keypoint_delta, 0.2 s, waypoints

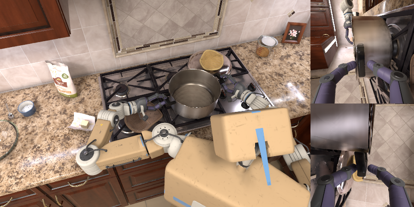R 326 915 863, -56 14 82, -8 -99 12, 20, tips 0 -18 146, 0 18 147. L 16 914 731, 91 16 37, -14 99 -6, 20, tips 0 18 146, 0 -18 147. Camera 1061, -2 79 61, 100 3 0

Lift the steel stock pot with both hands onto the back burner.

R495500507500491501501508499t500505500i500495500 L508500502501491500498508499t500495500i500505500
